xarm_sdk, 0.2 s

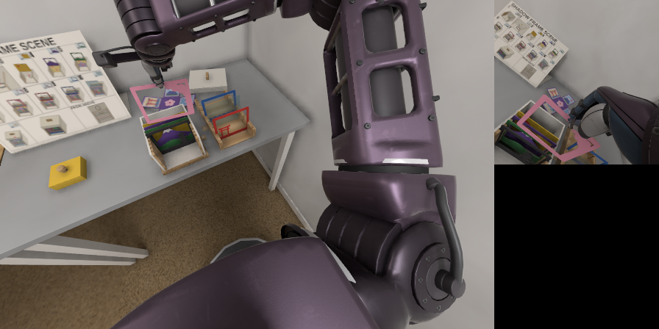R 560 6 257, 19 9 -98, 98 5 19, 0, tips 13 36 103, 20 43 105, 5 44 105, -8 35 47, -18 35 43. Base. Camera 113 -30 500, 48 -22 -85, -42 -91 0
arm.set_servo_cartesian([560.1, 5.7, 256.5, 168.9, -4.5, 93.6])
arm.set_gripper_position(0)
arm.move_thumb(13.0, 35.7, 103.2)
arm.move_index(19.8, 43.5, 105.4)
arm.move_middle(5.3, 43.6, 104.7)
arm.move_ring(-8.3, 35.3, 46.9)
arm.move_little(-18.1, 34.8, 42.6)
base.move(0.0, 0.0, 0.0)

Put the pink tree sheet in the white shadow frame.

arm.set_servo_cartesian([537.0, 30.1, 241.2, 169.1, -4.7, 93.5])
arm.move_thumb(19.0, 71.9, 78.2)
arm.move_index(13.9, 21.5, 92.4)
arm.move_middle(3.1, 23.9, 91.2)
arm.move_ring(-8.3, 35.5, 46.6)
arm.move_little(-17.8, 34.8, 42.6)
base.move(0.0, 0.1, 0.0)
